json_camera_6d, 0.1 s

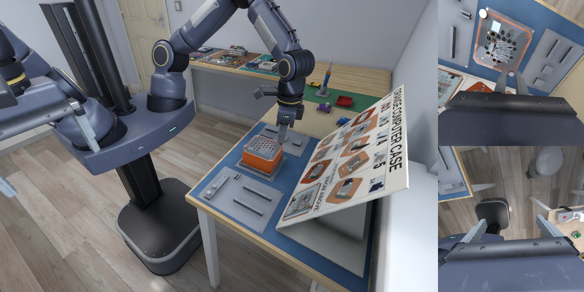R -261 28 317, 3 78 63, -62 51 -60, 110. L 202 -29 645, 4 78 62, 30 -60 74, 18. Base. Camera 484, -4 -78 -62
{"right": {"position": [-0.261, 0.028, 0.317], "rotation": [0.781, 0.370, -0.504, -0.624, 0.506, -0.596], "gripper": 0.110}, "left": {"position": [0.202, -0.029, 0.645], "rotation": [-0.952, -0.164, 0.259, 0.305, -0.604, 0.737], "gripper": 0.018}, "base": [0.000, 0.000, 0.000]}

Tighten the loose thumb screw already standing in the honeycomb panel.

{"right": {"position": [-0.261, 0.028, 0.317], "rotation": [0.781, 0.369, -0.504, -0.624, 0.506, -0.596], "gripper": 0.110}, "left": {"position": [0.194, -0.028, 0.643], "rotation": [-0.990, 0.111, -0.084, -0.135, -0.616, 0.776], "gripper": 0.018}, "base": [0.000, 0.000, 0.000]}
